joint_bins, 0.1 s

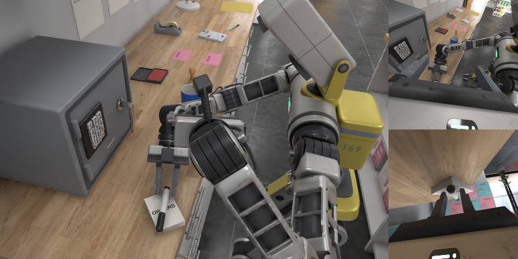R joints 67 -19 -59 62 -105 70 147, 403 287 41, -12 72 -68, -98 -17 0, 32. L joints 6 87 45 100 -32 91 -37, 304 322 332, 29 -86 -42, -95 -29 -8, 110. Torso joints 351. Camera 203 798 702, 18 -75 -63, -97 -26 2

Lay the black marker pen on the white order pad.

133 130 131 132 131 133 132 148 128 128 128 128 128 128 128 255 128
